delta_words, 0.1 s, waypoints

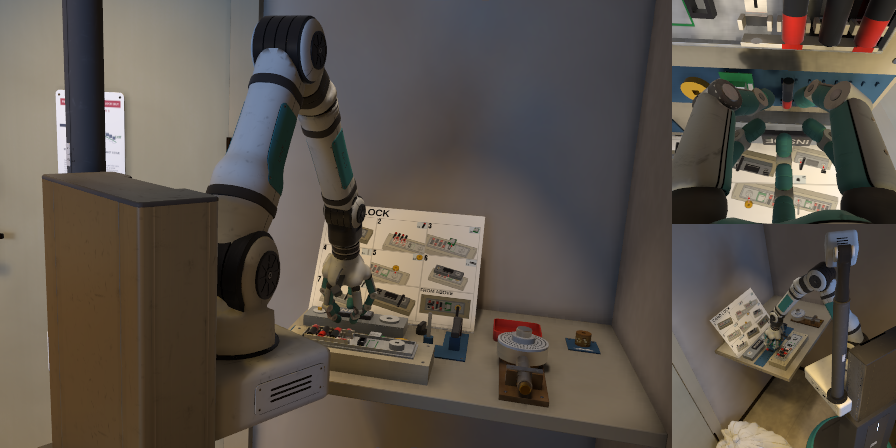R 48 450 1341, 8 95 29, -41 -23 88, 40, tips 0 -29 147, 28 -9 147, 16 23 146, -16 23 146, -27 -9 146. Base. Camera 528, 1 19 98, 100 -5 0

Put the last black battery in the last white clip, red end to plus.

R right 4 down 27 away 32 tipaway 5 cw 2t500501500i500500500m500500500r501500499l500499501 B501499500
